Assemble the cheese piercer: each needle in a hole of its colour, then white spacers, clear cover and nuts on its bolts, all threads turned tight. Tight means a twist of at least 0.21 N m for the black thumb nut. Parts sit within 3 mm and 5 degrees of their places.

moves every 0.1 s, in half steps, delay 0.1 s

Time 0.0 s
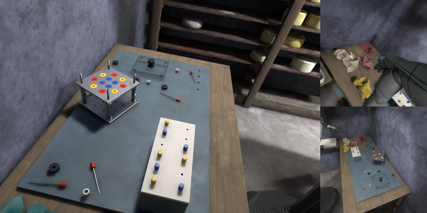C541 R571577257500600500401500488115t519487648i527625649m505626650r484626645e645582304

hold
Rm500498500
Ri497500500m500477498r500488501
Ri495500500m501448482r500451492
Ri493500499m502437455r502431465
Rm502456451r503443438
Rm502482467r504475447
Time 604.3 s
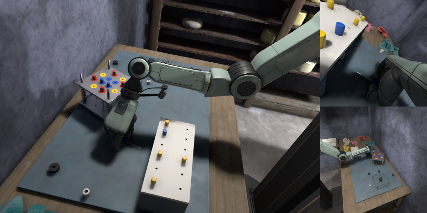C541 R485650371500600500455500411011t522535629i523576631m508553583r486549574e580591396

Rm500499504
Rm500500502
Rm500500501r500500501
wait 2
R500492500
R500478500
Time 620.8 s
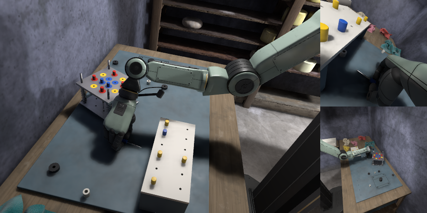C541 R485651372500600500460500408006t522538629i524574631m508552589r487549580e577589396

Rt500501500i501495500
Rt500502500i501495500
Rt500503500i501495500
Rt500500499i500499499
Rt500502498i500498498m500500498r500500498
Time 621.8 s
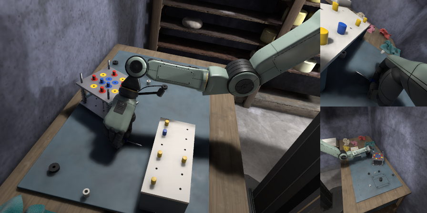C541 R485649372500600500460500408000t522541628i525568631m508552585r487549576e578590396

R500472500m500500496r500501497
R500468500500502500500m500500497r500501497
R502474499500506500500
R503486498499508498500i500496498m500501498r500501498
R502512499500506500500
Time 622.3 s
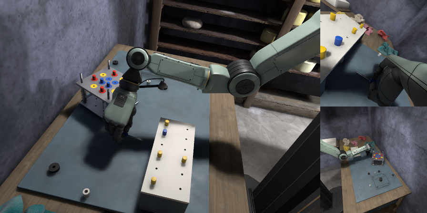C541 R485642372500600500458500409000t522541629i525567631m508552579r487550571e578590396

R500534500500504500500
R502534499
R500524500
R500522500
R500518500
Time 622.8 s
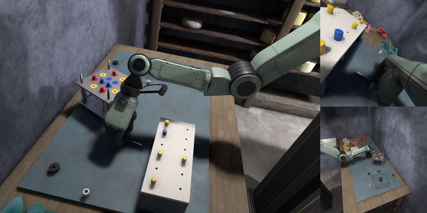C541 R485648371500600500455500411000t522541629i525567631m508553578r486551570e579591396

R500510500
hold
hold
Rt500503499i500497499
Rt500501500i500499500
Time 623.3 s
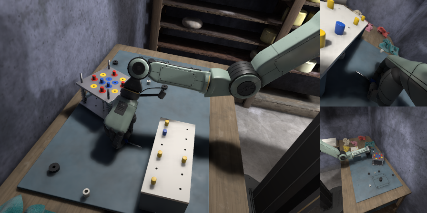C541 R485651371500600500455500411000t522541629i525567631m508553578r486551570e579591396

Rt500499500i500501500
hold
Ri500501499
Rt500499500
Rt500496500i499503500
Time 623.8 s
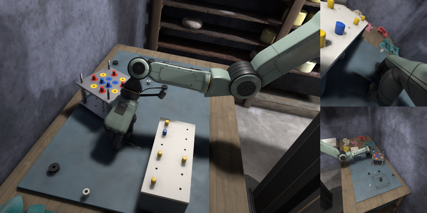C541 R485651371500600500455500411002t522540629i524569631m508553578r486551570e579591396

Rt500493500i499508500m500499504r500499503
Rt500496500m500500507r500499506
Rt500499500m500499508r500499507
Rt500501500m500500507r500499506
Rt500501500r500499504
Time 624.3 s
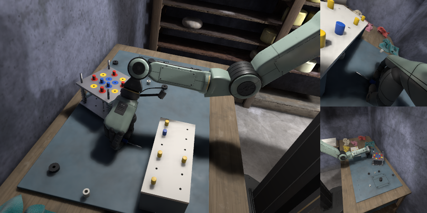C541 R485651371500600500455500411011t522535629i523577631m508552585r487549576e579591396

Rm500500503
Rr500500501
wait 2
R500498500
R500486500
R500470500
R500458500
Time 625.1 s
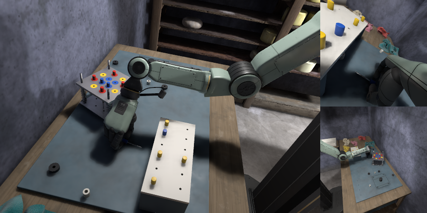C541 R485649371500600500455500411010t522535629i523577631m508552589r487549579e580591396

R502452499
R500456500
R500466500
R500480500
hold
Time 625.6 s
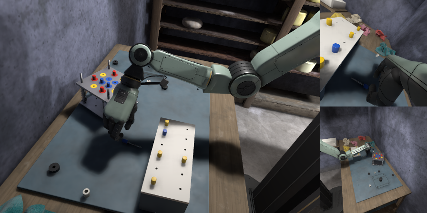C541 R485638371500600500455500411010t522535629i523577631m508552589r487549579e579591396

hold
hold
R500516503500498500500t500499500i500501500
R500532503500496500500
R500540503500494500500
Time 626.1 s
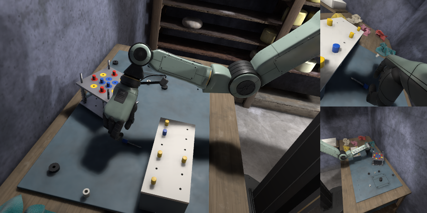C541 R485640372500600500456500410011t522535629i523578631m508552589r487549579e579591396

R498540501500494500500
R500538500
R500532500
R501524502
R500516500
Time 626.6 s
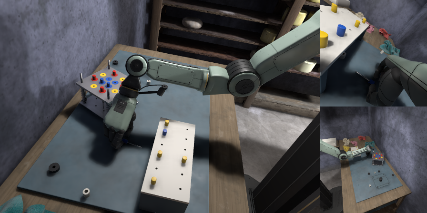C541 R485650372501600500459500409011t522534629i523578631m508552589r487549579e578590396

R500508500
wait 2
Rt500502500i500498500
Rt500505500i500495500
hold
Ri501495500
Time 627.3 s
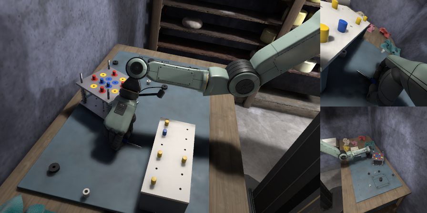C541 R485651372500600500459500409008t522536629i523576631m508552589r487549579e578590396

Ri501495500
Rt500501500i500495500
Rt500502500i500495500
Rt500504500i500499500
Rt500501499i500498499
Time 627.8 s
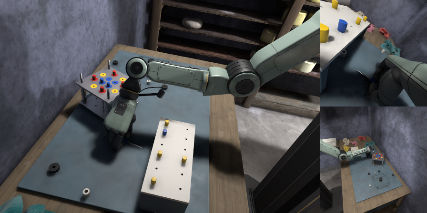C541 R485651372500600500459500409001t522540629i524568631m508552589r487549579e578590396

Rt501502498i501496498m500500497r500500497
R500500500t501502498m500499496r500500496
R500490500t501504499i501495498m500500496
R502480499m500500496r500500497
R502476499m500500496r500500497
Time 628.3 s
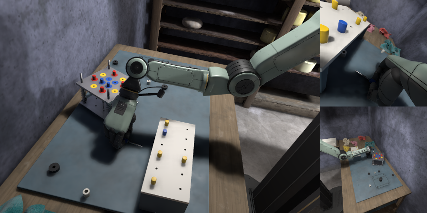C541 R485650372500600500459500409000t522540628i525567631m508552586r487549576e578590396

R500474500m500500496r500500497
R500464500500502500500m500500496r500501497
R500462500500504500500
R500490497500506500500m500501498r500501498
R500522497500506500500
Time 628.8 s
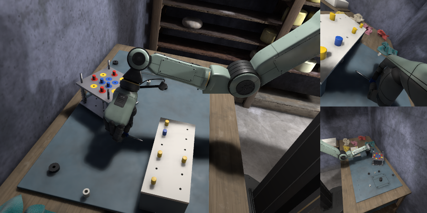C541 R485642372500600500458500409000t522540629i525567631m508552579r487549571e579590396

R502534499t500505498m500501499r500501498
R500530500500502500500
R500526500
R500522500
R500512500
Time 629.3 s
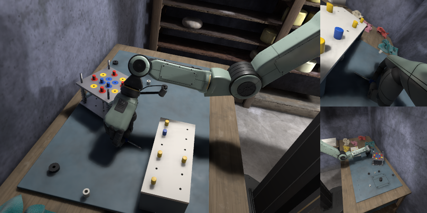C541 R485649372500600500455500411000t522541629i525567631m508553578r487551569e580591396

R500504500
hold
hold
Rt500502499i500498499
Rt500499500i500499500
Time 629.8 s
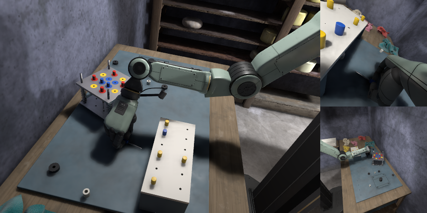C541 R485650372500600500455500411000t522541629i525567631m508553578r487551569e580591396

Ri500501500
Rt500499500
Rt500499500i500502500
Rt500498500i500502500
Rt500495500i499505500m500500501r500500501
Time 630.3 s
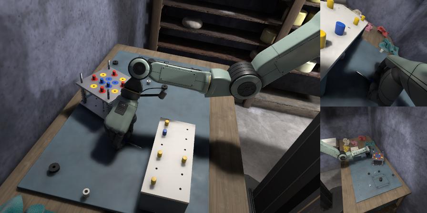C541 R485651372500600500455500411002t522540629i525568631m508553578r487551569e580592396

Rt501494500i499508499m500499506r500499505
Rt500496500m500500507r500498507
Rt501500500m500500507r500498507
Rt500501500m500500505r500499505
Rt500501500m499500504r500500503
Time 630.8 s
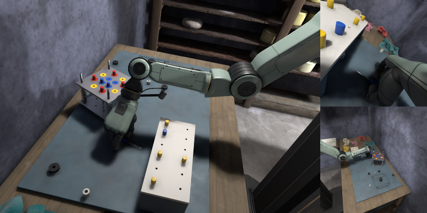C541 R485651372500600500455500411011t522534629i524577630m508553585r487549576e580592396

Rr500500502
hold
Rm500500501
hold
R500492500
R500478500
R500464500
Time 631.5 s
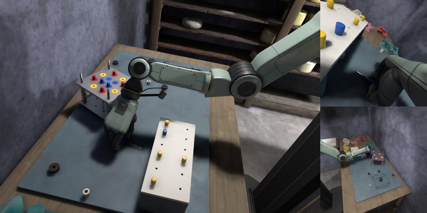C541 R485650372500600500455500411010t522535629i524577630m508553590r487548579e580592396

R500454500
R500454500
R500460500
R500472500
hold
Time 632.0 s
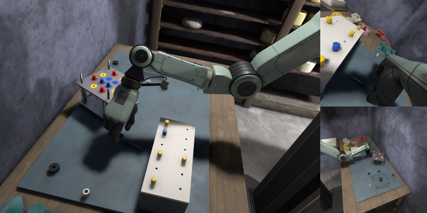C541 R485639371500600500455500411010t522535629i524577630m508553590r487548579e580591396

R500498500
hold
hold
R500516500t500499500i500501500
R501532502500498500500
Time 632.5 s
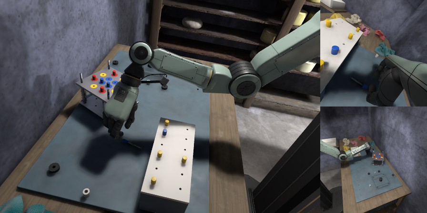C541 R485637371500600500455500411010t522535629i524577630m508553590r487548579e579591396

R501540502
R501540502
R501538502
R500532500
R500522500
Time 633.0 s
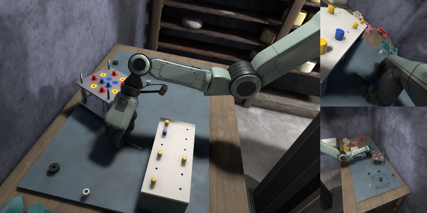C541 R485648372500600500455500410012t522534629i524578630m508553590r487548579e580591396

R500516500
R500510500
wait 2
Rt500502500i500498500
Rt500505500i500495500
hold
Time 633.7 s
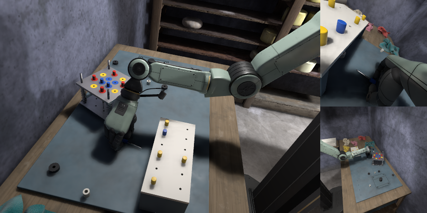C541 R485651372500600500455500410011t522535629i524578630m508553590r487548579e580591396

Ri500495500
Ri501495500
Rt500501500i501495500
Rt500502500i501495500
Rt500503500i500495500
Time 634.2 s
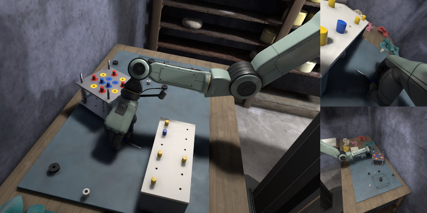C541 R485651372500600500455500410002t522540629i525570631m508553590r487548579e580591396

Rt500500499i500499499
Rt500502498i500498498m500500498r500500499
R500498500t501503498i501497498m500500496r500500496
R500490500t501504499
R500480500m500500496r500500496
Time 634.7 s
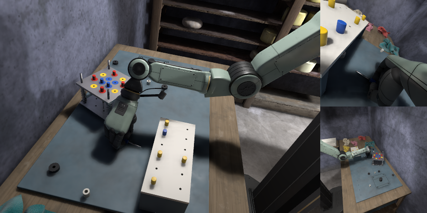C541 R485651372500600500455500410001t522540628i525568630m508553588r487548578e580591396

R500476500i500497499m500500496r500500497
R500474500t500504499i500496499m500500496r500500497
R500466500m500500496r500501497
R500464500
R499490498i501496498m500500497r500501498
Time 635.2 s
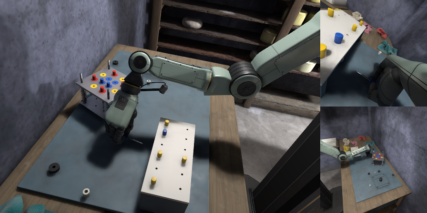C541 R485644372500600500455500411000t522541629i524567631m508553581r487549572e580591396

R499520498
R499532498m500501498r500501498
R500532500500502500500
R502526499
R503522500
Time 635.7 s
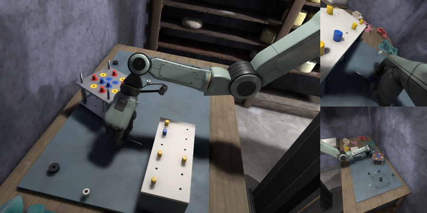C541 R485647372500600500455500411000t522541629i525567631m508554578r487550569e580591396

R500512500
hold
hold
hold
Rt501503499i501497498
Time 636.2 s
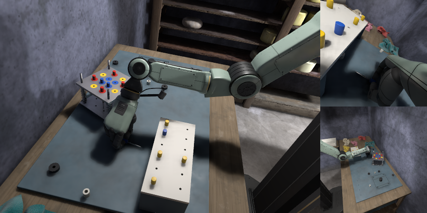C541 R485651371500600500455500411000t522541629i525567631m508554577r487550569e580591396

Rt500501500i500499500
Rt500499500i500501500
hold
Rt500499500i500501500
Rt500499500i500501500
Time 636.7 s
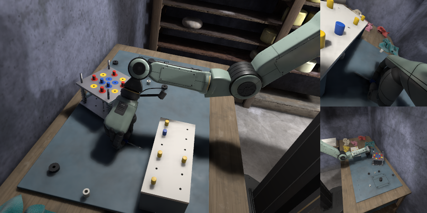C541 R485651371500600500455500411002t522540629i525569631m508554577r487550569e580591396

Rt500497500i499503500
Rt500494500i499508499m500499503r500499503
Rm500499507r500499506
Rt500498500m500499509r500499507
Rt501501500m500500507r500499506
